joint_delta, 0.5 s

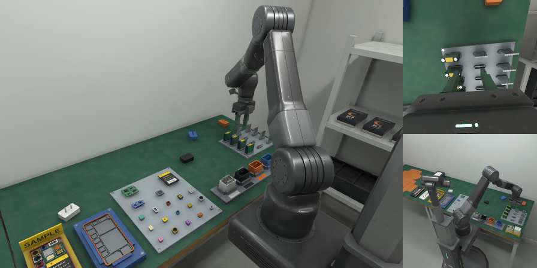R joints 29 50 76 0 54 -29, 517 -333 90, -1 1 -100, 0 -100 -1, 49. Torso joints 475. Base. Camera -154 569 643, 63 -61 -48, -66 -74 6

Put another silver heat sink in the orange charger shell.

R513553415499528488500
